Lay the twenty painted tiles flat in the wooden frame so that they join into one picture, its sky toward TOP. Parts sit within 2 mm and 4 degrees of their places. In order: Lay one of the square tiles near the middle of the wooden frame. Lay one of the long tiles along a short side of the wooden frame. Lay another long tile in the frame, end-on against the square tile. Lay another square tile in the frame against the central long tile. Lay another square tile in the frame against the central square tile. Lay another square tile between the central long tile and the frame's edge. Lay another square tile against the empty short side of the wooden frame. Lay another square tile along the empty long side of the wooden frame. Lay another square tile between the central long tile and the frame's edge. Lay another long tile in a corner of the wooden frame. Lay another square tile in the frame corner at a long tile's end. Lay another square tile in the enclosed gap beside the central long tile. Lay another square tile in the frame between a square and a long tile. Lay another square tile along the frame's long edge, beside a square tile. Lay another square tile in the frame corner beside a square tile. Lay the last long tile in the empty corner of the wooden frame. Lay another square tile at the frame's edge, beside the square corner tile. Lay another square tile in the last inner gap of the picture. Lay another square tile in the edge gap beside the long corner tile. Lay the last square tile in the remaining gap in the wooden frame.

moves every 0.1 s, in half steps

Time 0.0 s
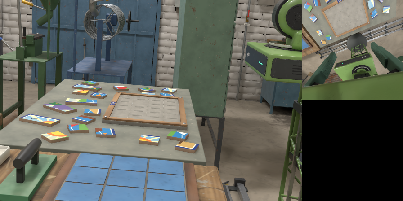C513 R536488622500600500516500599104e608335609

R500500500500500500460
R495500503500498500460
R485502505500496500460
R469510514500488500466
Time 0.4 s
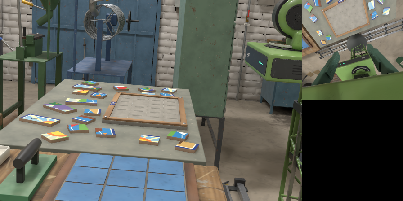C513 R533488623500600500513500599073e606335610

R454522524500478500500
R433536536500468500500
R415548545500460500500
R407558546500456500500
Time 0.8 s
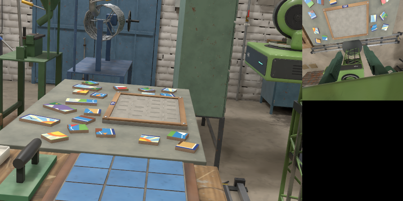C513 R518497631501600500487500599059e586338615

R405562547500456500500
R407566546501458502500
R409570547501458502500
R411572546501458502500
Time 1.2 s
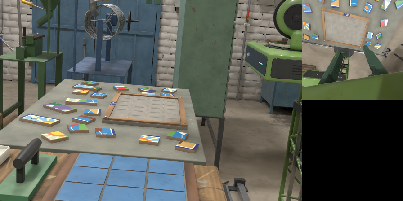C513 R498511641501600500456500590059e557347624

R412574544501460502500
R414578543501460502500
R416580542501460502500
R418580541501462502500
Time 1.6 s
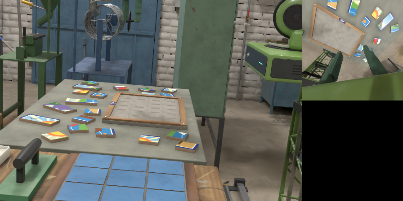C513 R479528650501600500432500573059e532360633

R419582540501464502500
R423584538500464500500
R425586538500466500500
R427588537501466502500
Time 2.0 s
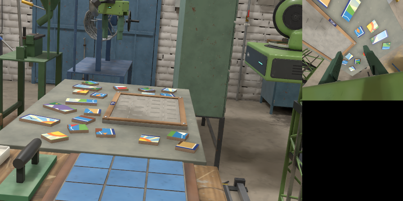C513 R462547658501600500415501552059e511377642

R430588535499468503500
R434590533499470503500
R436592533501470502500
R439594531501472502500
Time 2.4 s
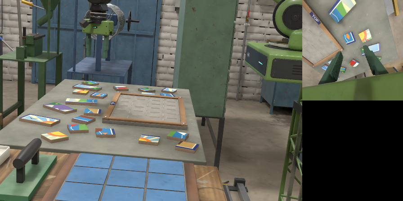C513 R448567665501600500405501531059e494395649

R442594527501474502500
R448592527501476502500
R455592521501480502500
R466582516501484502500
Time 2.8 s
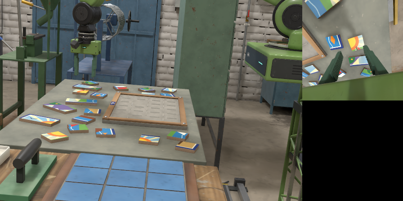C513 R437587670500600500401501515059e480415655

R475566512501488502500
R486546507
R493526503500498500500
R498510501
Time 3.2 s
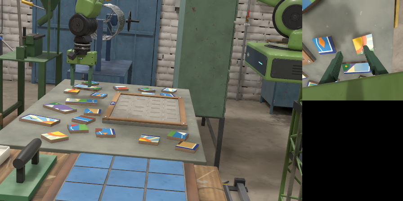C513 R434596671500600500401500510059e475425657

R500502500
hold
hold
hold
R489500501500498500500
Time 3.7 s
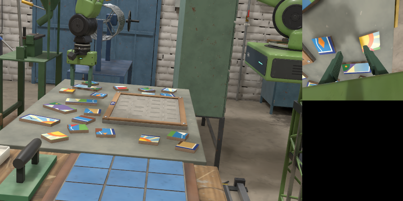C513 R434596671500600500401500510059e474426657

R476500500
R454502502501496502500
R440504504501492502500
R448506502
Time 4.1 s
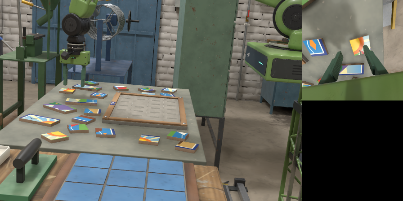C513 R426597672500600500400500507059e472429656

R466506503500496500500
R483502501
hold
hold
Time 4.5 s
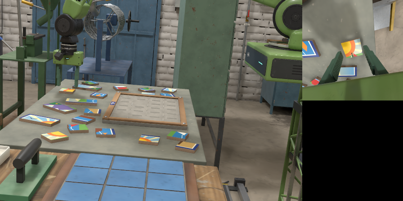C513 R421597672500600500400500505059e471431656

hold
R501508502500500500509
R501516502
R500522500
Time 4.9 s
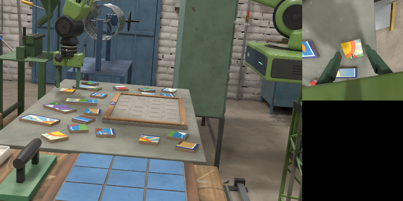C513 R421600672500600500400500505068e470432656

R500520500
R500514500
R500508500
hold
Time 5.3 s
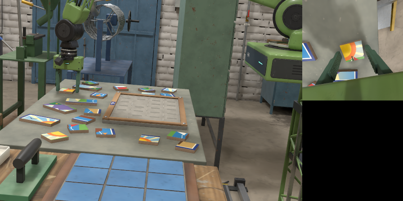C513 R421602672500600500400500505068e469435656

hold
hold
R500500500500500500475
hold
hold
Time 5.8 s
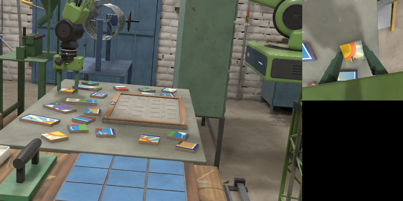C513 R421602672500600500400500505055e469435656

hold
hold
hold
R500494500
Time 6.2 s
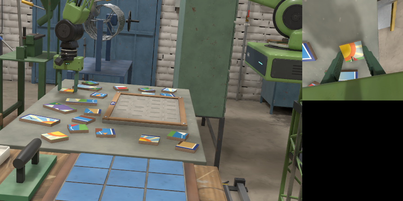C513 R421603672500600500400500505054e469435656

R500484500
R502470499500502500500
R505458496500504500500
R521456483500512500500
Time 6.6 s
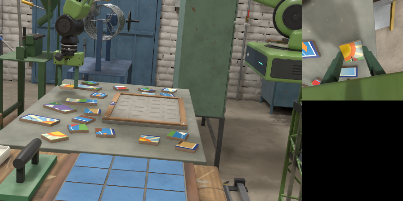C513 R421597672500600500400500506054e471430655

R544464466500526500500
R567476446500540500500
R590488429499554498500
R603496418499562498500
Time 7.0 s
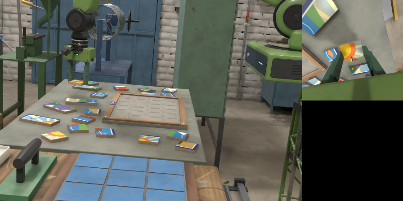C513 R436591661499600500406499535054e475420649

R606500415499564498500
R607500417499564498500
R603500418499562498500
R597500424499558498500
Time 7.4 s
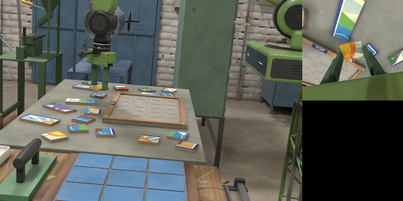C513 R458591643499600500433499574054e477414639

R584500434499550498500
R573500444500544500500
R572502442500546500500
R585506431499552498500
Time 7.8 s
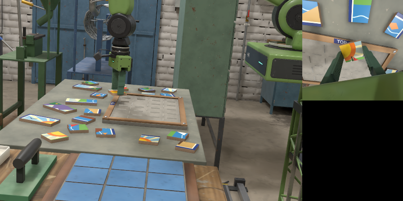C513 R474591631499600500460499592054e476412630

R589508427499554498500
R578510437500548500500
R558512455500536500500
R536510472499522498500
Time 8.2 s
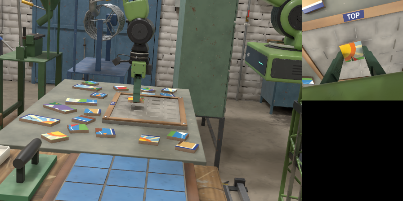C513 R492593617500600501496499600054e472417618

R518506487499510498500
R506504495
hold
hold
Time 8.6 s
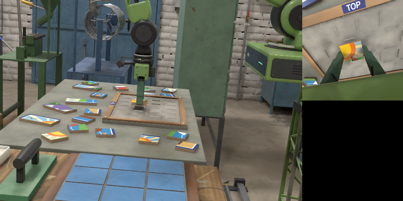C513 R495594615500600500503500600054e470418616

R500508500
R499518498498502501500
R499522498
R500518500500500500500
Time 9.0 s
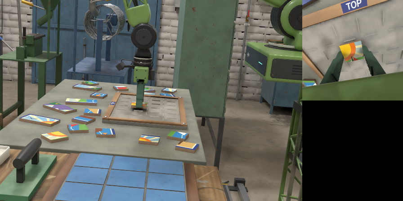C513 R495598614500600500504500600054e468422616

R500514500
R500510500
hold
hold
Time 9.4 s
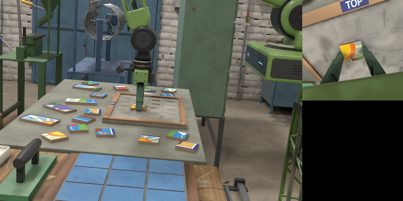C513 R495600614500600500504500600054e467424616

R502500499500500500510
R502500499500500500506
hold
R500502500
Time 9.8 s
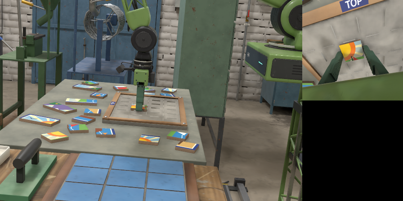C513 R495599614500600500504500600060e467424616

R500500500
R500492500
R498486501
R495478503
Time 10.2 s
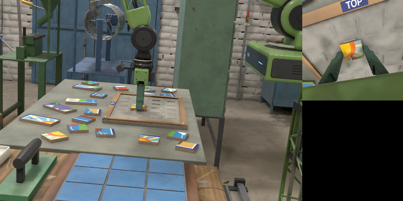C513 R495598614500600500504500600060e468422616

R485472505500498500500
R459474512500496500500
R435480522500496500500
R413490530500494500500
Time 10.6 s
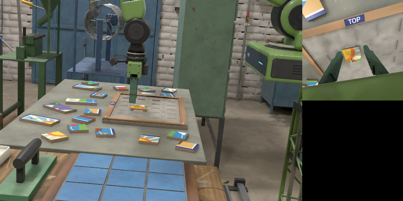C513 R487593617500600500502500600060e473415618

R398496533500492500500
R390500534500494500500
R389502537500494500500
R394506537501492502500
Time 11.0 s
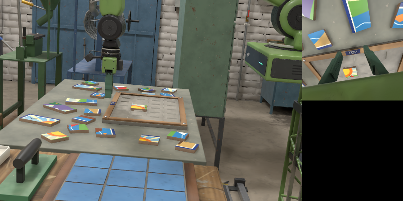C513 R464592624501600500496500600060e474414623

R398512533501492502500
R413516528501494502500
R431518523501496502500
R458518515
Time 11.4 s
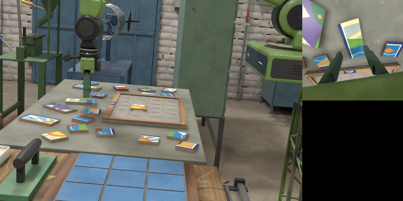C513 R445596630500600500492500600060e471420627

R479514508
R492506502
hold
R500500500
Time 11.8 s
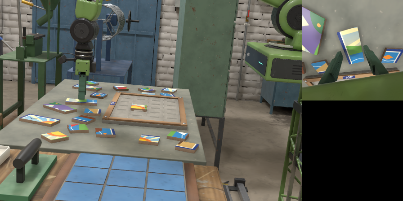C513 R442597631500600501491499600060e469422627

hold
R500500500
hold
R500502500500498500508
R500508500
R500514500
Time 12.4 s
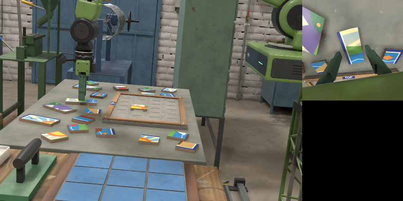C513 R442598631500600501490499600067e469423627

R500518500
R501516502
R499512503
R500508500
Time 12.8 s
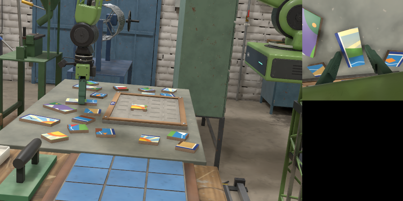C513 R442601632500600500490499600068e467426628

hold
hold
hold
R500500500498500501475
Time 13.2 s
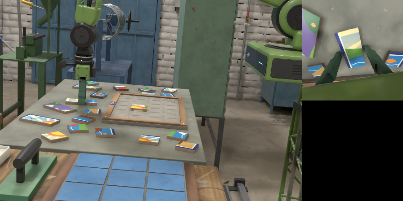C513 R442602631500600500490500600068e467426628

hold
hold
hold
hold
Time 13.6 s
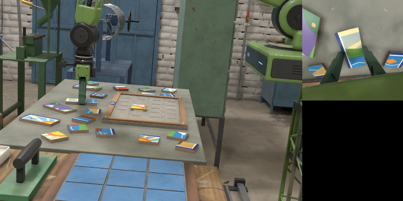C513 R442602631499600500490500600054e467426628

hold
R500498500
R500490500
R500478500
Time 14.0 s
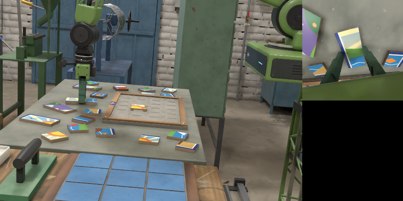C513 R442601631499600500490500600054e468425628

R503464496
R509458491
R531462477501502497500
R552470460499504498500
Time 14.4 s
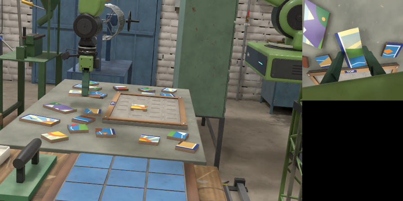C513 R446593628500600500491500600054e472418626

R576482440500506500500
R592492428500506500500
R599498420500506500500
R599500420499506498500
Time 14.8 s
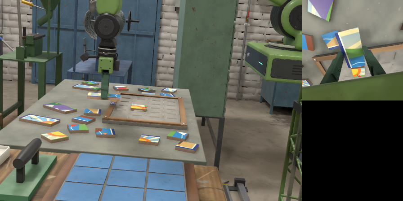C513 R467591612499600500496500600054e474413614

R598500421499506498500
R599500420499506498500
R600504422499506498500
R597508424500506500500
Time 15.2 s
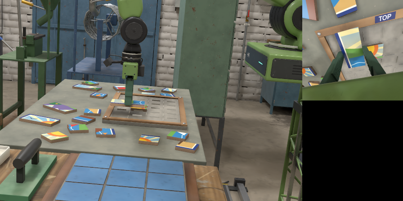C513 R486591597500600500500500600054e474413597

R582510435500506500500
R567510449
R543510469499502498500
R523508483
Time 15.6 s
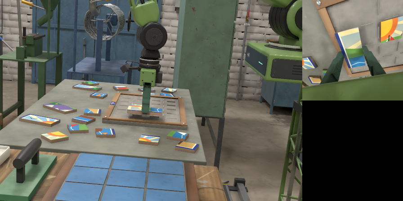C513 R500594586500600500503500600054e472418581

R508504494
hold
R498500501
hold
hold
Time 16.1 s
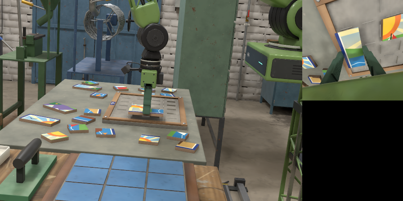C513 R501594585500600500503500600054e472419580

R499508498
R499514498
R499518498
R500516500
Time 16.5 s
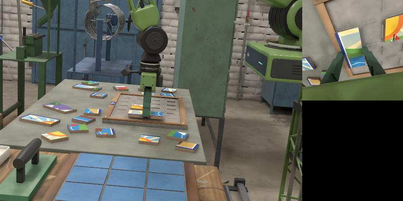C513 R501597585500600500503500600054e470422579

R500512500
R500508500
hold
hold
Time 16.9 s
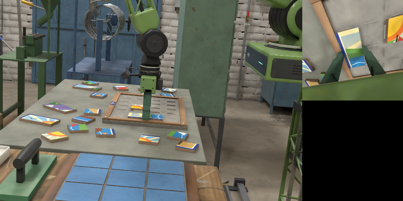C513 R501599585500600500503500600054e469425579

R500500500500500500510
R500500500500500500505
hold
hold
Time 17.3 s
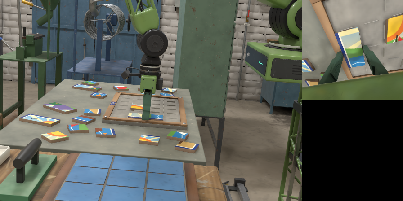C513 R501599585500600500503500600059e469425579

hold
R500494500
R500488500
R495478503500502500500
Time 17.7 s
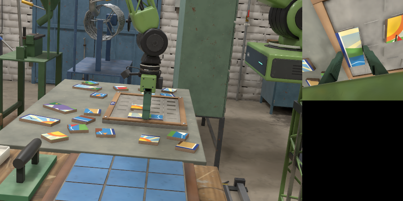C513 R501598585500600500503500600059e470423579

R483474506500504500500
R455476512500510500500
R425482520500518500500
R401490529500524500500
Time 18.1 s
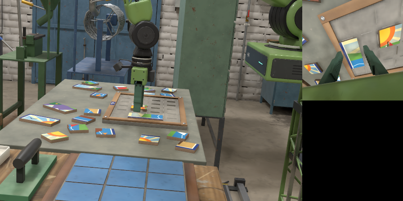C513 R492593588500600500511500599059e474415585

R383496533500528500500
R377500534500530500500
R376502536500530500500
R376502536500528500500
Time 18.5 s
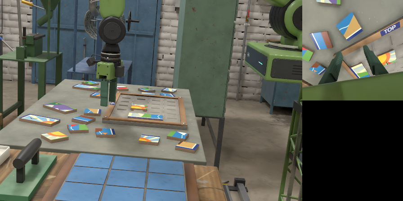C513 R466592595500600500533500595059e473414595

R375502535501528502500
R378506533501528502500
R385512532499528503500
R401516529498524501500
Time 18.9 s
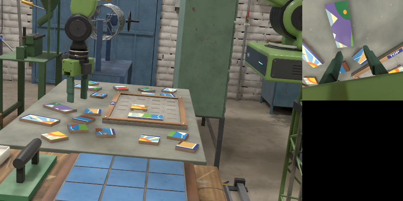C513 R442593601500600500550500587059e470419603

R423518523500518500500
R451516512501510502500
R476514505501506502500
R492508502
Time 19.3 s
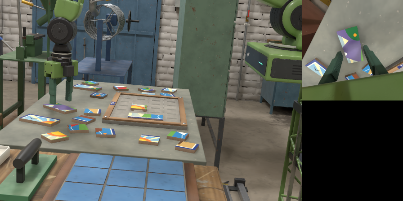C513 R427597605501600500560500580059e466425606

R498502501
hold
hold
hold
R500508500500500500509
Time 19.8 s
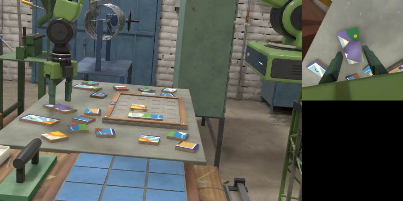C513 R427597605500600500560500580059e466425606

R501516502
R501522502500498500500
R500520500
R499516498
